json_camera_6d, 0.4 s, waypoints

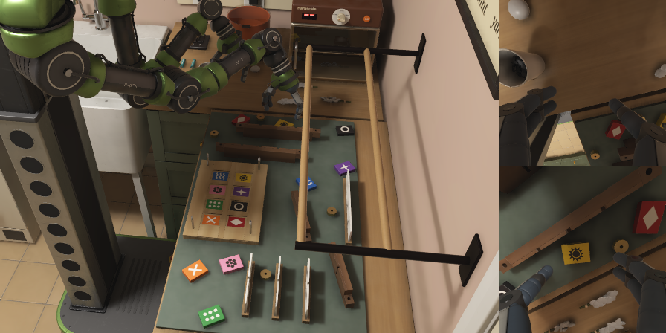R 106 -180 1663, -1 72 69, -85 -37 37, 88, tips 0 -53 145, 12 52 146, -12 52 146. L -65 -315 1766, -1 72 69, 89 32 -32, 77, tips 0 47 146, 12 -46 147, -12 -46 147. Base. Camera 1091, 1 -72 -69
{"right": {"position": [0.106, -0.180, 1.663], "rotation": [-0.526, 0.581, -0.621, -0.850, -0.372, 0.373], "gripper": 0.088, "thumb": [0.000, -0.053, 0.145], "index": [0.012, 0.052, 0.146], "middle": [-0.012, 0.052, 0.146]}, "left": {"position": [-0.065, -0.315, 1.766], "rotation": [0.451, -0.612, 0.649, 0.893, 0.316, -0.321], "gripper": 0.077, "thumb": [0.000, 0.047, 0.146], "index": [0.012, -0.046, 0.147], "middle": [-0.012, -0.046, 0.147]}, "base": [0.000, 0.000, 0.000]}

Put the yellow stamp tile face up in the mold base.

{"right": {"position": [0.106, -0.177, 1.666], "rotation": [-0.526, 0.583, -0.620, -0.851, -0.371, 0.373], "gripper": 0.088, "thumb": [0.000, -0.053, 0.145], "index": [0.012, 0.053, 0.147], "middle": [-0.012, 0.053, 0.147]}, "left": {"position": [-0.065, -0.315, 1.766], "rotation": [0.451, -0.612, 0.650, 0.893, 0.316, -0.322], "gripper": 0.077, "thumb": [0.000, 0.048, 0.146], "index": [0.012, -0.047, 0.147], "middle": [-0.012, -0.047, 0.147]}, "base": [0.000, 0.000, -0.001]}
